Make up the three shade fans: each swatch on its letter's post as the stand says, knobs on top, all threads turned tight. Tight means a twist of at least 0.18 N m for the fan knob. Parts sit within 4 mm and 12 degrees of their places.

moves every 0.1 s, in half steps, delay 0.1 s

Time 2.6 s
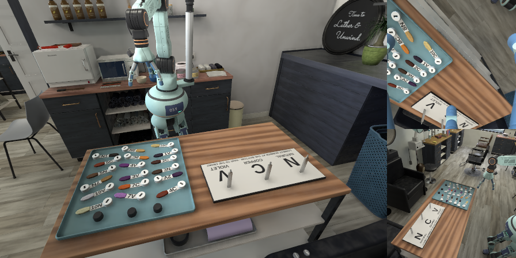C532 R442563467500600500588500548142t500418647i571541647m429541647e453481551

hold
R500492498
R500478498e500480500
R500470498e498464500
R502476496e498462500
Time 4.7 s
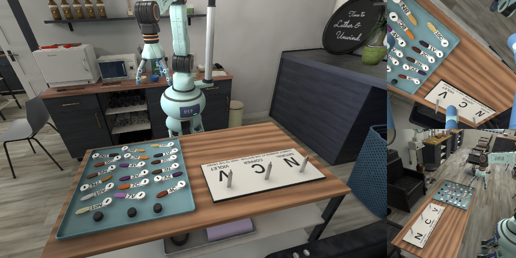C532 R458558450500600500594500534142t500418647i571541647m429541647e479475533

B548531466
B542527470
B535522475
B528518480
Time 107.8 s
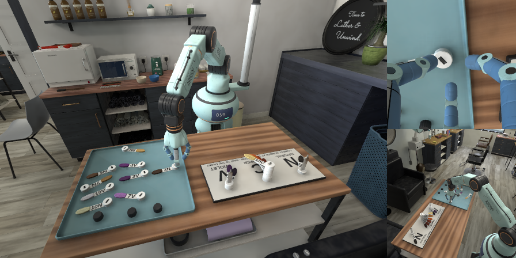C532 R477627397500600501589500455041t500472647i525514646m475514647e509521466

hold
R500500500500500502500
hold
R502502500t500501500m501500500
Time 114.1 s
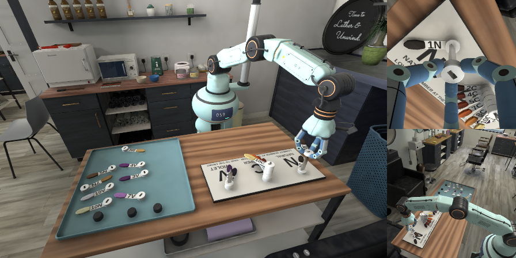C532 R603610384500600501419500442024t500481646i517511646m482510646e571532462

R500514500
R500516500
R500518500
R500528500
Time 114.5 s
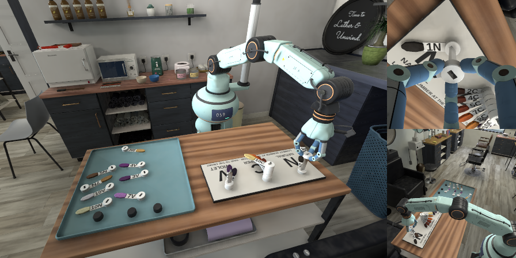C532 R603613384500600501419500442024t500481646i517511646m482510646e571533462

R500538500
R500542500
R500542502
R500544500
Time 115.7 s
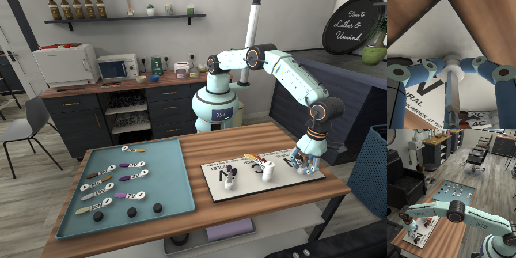C532 R603630384500600501419500442024t500481646i518511646m482510646e572540460

R500496500t500497500i503502500m498501500
R500480500500498500500t500495500i504502500m496502500
R500460500t500492500i506503500m495503500
R500434500500492500500
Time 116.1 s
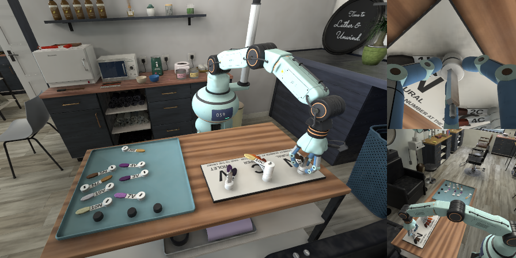C532 R603627384500600501419500441032t500477646i521513646m479512646e571539460

R494420501500484500500t500496500i502501500
R472416503500478500500t500499500
R443428504500476500500
R417450507500474500500
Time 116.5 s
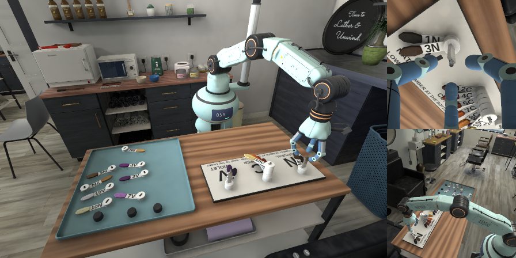C532 R599610384500600500427500431041t500471646i524514646m475514647e569530463

R400478509502474500500
R394494509502476500500
R394498509500476500500
R394500511500474502500
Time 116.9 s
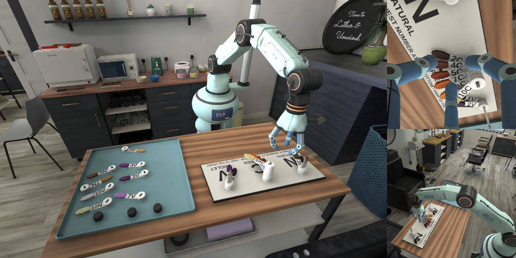C532 R578605386500600501442501419041t500471647i524514646m475514647e558517466

R392502510500474502500
R394504509500476500500
R394506511500476500500
R392508510500474502500
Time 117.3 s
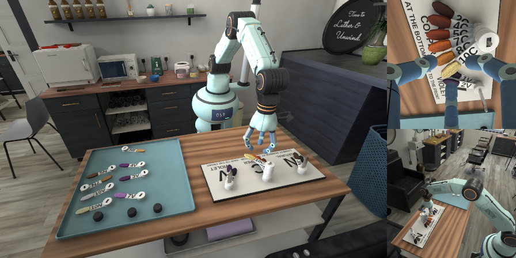C532 R554606389501600500458500409041t500471647i524514646m475514647e547510468

R392512510502474502500
R396514509502476500500
R396518509500476500500
R396518509500474502500
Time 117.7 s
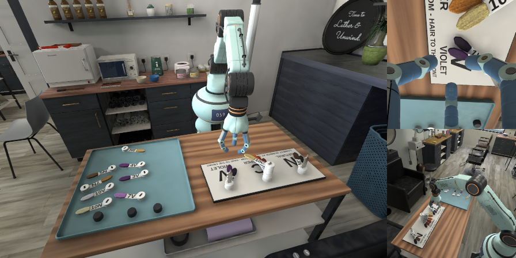C532 R531609391501600501477501403041t500471647i524514646m475514647e537508469

R396518509500474502500
R394518511500474500500
R394518511500476500500
R394518509500476502500
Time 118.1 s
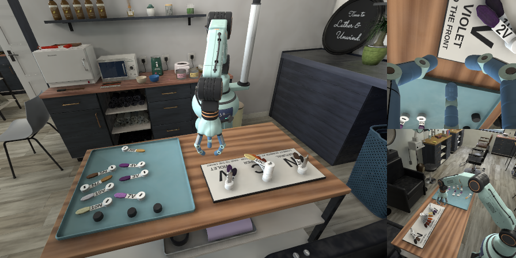C532 R508613394501600501496501400041t500471647i524514646m475514647e526510469

R392518508500474502500
R394518509500474502500
R396518509500476500500
R396518509500476500500
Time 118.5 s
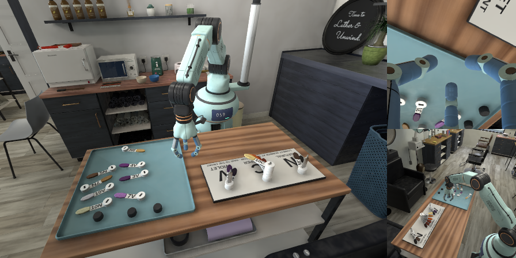C532 R485617396500600501515501401041t500471647i524514646m475514647e515514468

R396518509500474502500
R398518509500474502500
R394518511500474500500
R394518509500476500500
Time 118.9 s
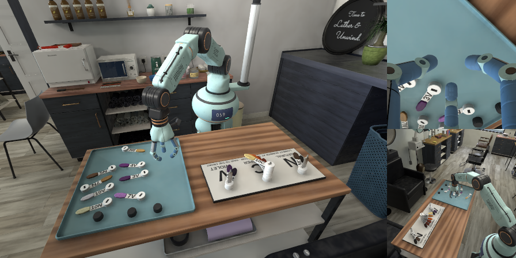C532 R462620398500600501534501406041t500471647i524514646m475514647e503522468

R394518509500476502500
R398518509500476502500
R406516510500478502500
R425514508500482500500
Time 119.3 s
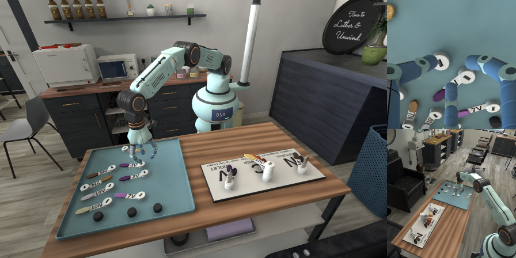C532 R440624401500600501550501414041t500471647i524514646m475514647e490536468

R449510503498488500500
R474504501498494502500
R492500499500498502500
hold
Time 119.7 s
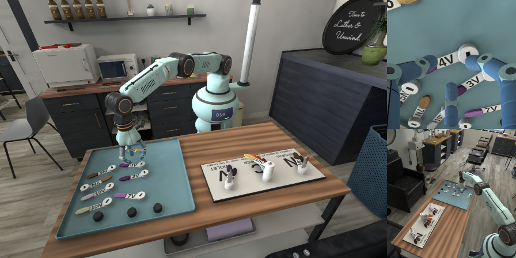C532 R430626402500600500557500418041t500471647i524514646m475514647e483548469

hold
hold
B500496500
B500488500
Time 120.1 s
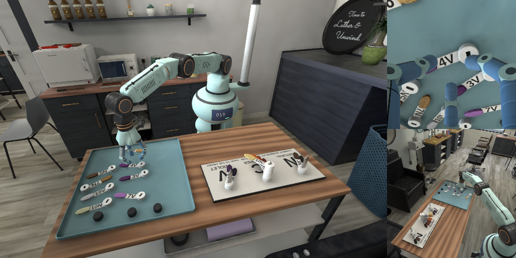C532 R430626402500600501557501418041t500471647i524514646m475514647e483548469

B500480500
B500474500
B501470500
B501469500
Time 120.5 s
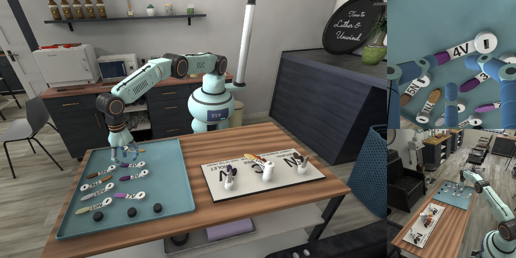C532 R421626400500600501557501418041t500471647i524514646m475514647e476548467

B500470500
B500473500
B500478500
B500484500
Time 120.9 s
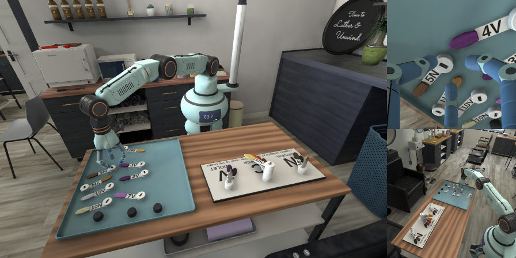C532 R409626397500600501557501418041t500471647i524514646m475514647e463548464

B500493500
hold
hold
hold
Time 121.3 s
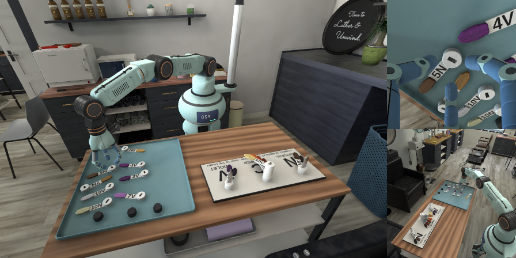C532 R406626396500600501557501418041t500471647i524514646m475514647e459548463

hold
hold
hold
R500518500
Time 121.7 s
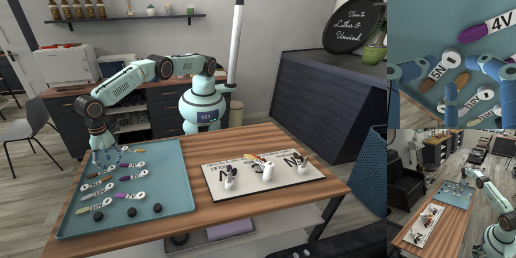C532 R406626396500600501557501418041t500471647i524514646m475514647e459548463

R500536498
R500536498
R500526498
R500516500
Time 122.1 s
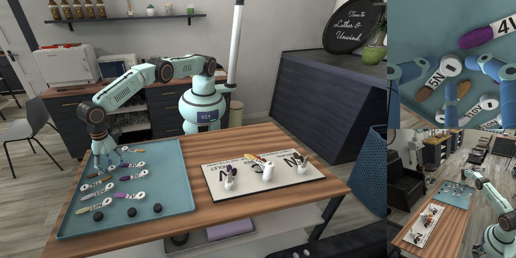C532 R406632396500600501557501418041t500471647i524514646m475514647e459552463

R500514500
hold
hold
hold
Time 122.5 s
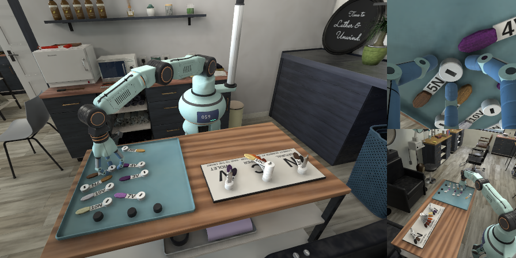C532 R406634396500600501557501418041t500471647i524514646m475514647e458553463

Rt500505500i496498500m504498500
hold
Rt500505500m504498500
Rt500505500i496498500m505498500
Rt500505500i497498500m504498500
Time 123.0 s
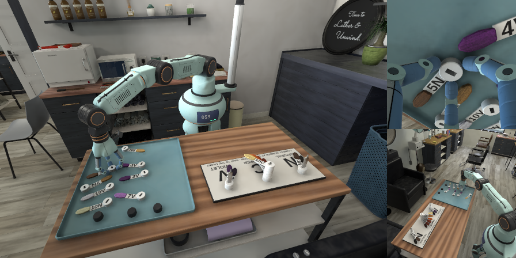C532 R406634396500600501557501418033t500476646i521512646m479512647e458553463

Rt500505500i496498500m504497500
Rt500504499i496497499m505497498
Rt500512494i485491492m516490491
Rt500520489i475485484m526484483
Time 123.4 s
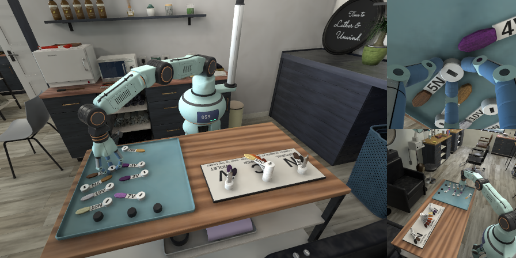C532 R406634396500600501557501418028t500479647i519512647m481512647e458553463

Rt500523487i473484481m529483480
R500488500t500521488
R500468500
R510454499500504500500i475483483m528482480
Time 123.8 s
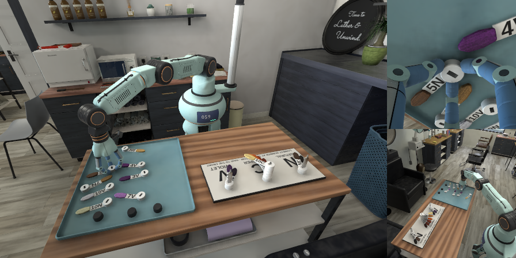C532 R406633396500600501557501418024t500481645i517511645m482512646e458553463

R526448499500510500500t500520489
R553452496500518500500
R583460493500526500500
R601472493500532500500
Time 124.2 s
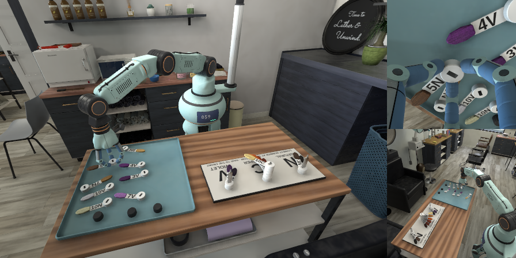C532 R412623395500600500551500414024t500481645i517511645m482511646e463540463

R606482491500534500500
R606486491500534498500
R610486492502536498500
R608484492502536500500
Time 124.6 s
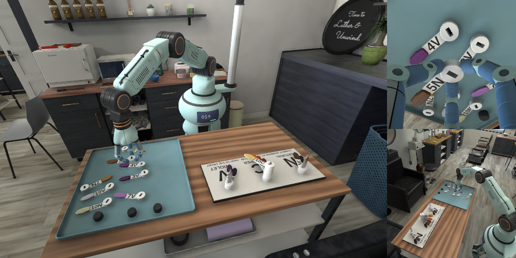C532 R435619393499600500528500404024t500481645i517511645m482511646e475524463

R606484491500534500500
R606484491500534498500
R608486492500534498500
R608486490500534500500
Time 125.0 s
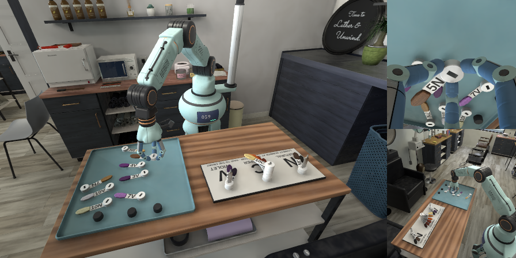C532 R458615391499600501501501400024t500481645i517511645m482511646e488515463

R608484490500536500500
R606484491500536498500
R606486491500534498500
R608486492500534498500
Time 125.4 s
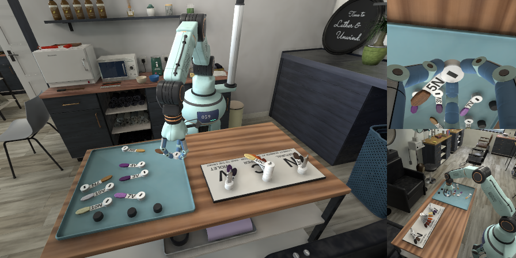C532 R481612389499600501475501403024t500481645i517511645m482511646e500510464

R608486492500534500500
R606486491500534500500
R608484490500536498500
R608486490500536498500
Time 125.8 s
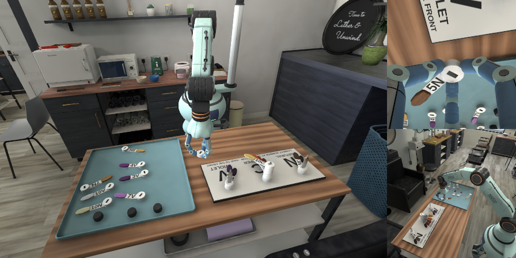C532 R505609386499600501451500413024t500481645i517511645m482511646e511508464

R606486491500534500500
R606486491500534500500
R606486489498534500500
R608486490498536498500
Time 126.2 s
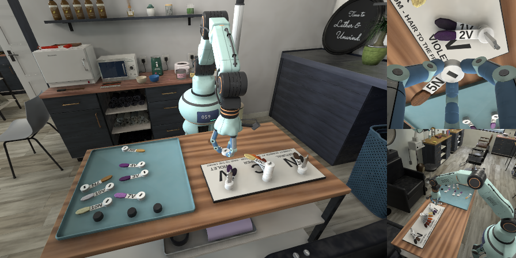C532 R528606384499600501430500429024t500481645i517511645m482511646e521509463

R608486492500536498500
R608486492500534500500
R606486491500534500500
R604486491500534498500
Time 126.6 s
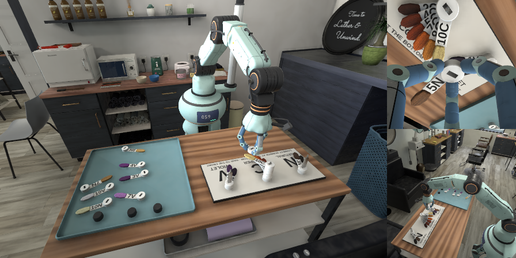C532 R552602382499600501414500449024t500481645i517511645m482511646e532514462

R602488491500532498500
R587490491500528500500t500520490m529482479
R567492493500522500500
R541494496498514500500
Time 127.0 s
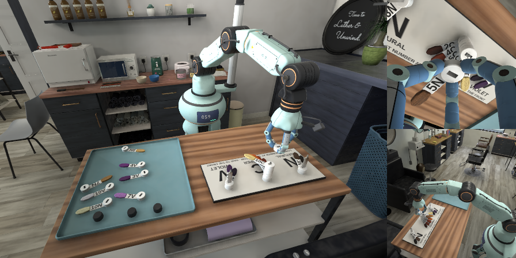C532 R573600380499600501404500472024t500481645i517511645m482511646e543524459

hold
hold
hold
R500500500
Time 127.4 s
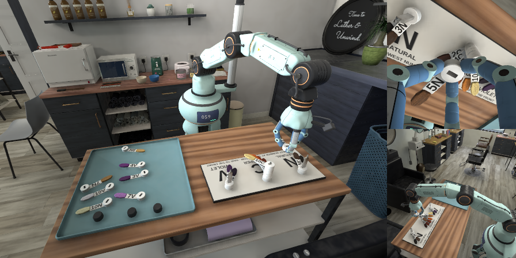C532 R579599379499600500403499478024t500481646i517511645m482511646e546527459

B500502500
B500508500
B501515500
B501523500
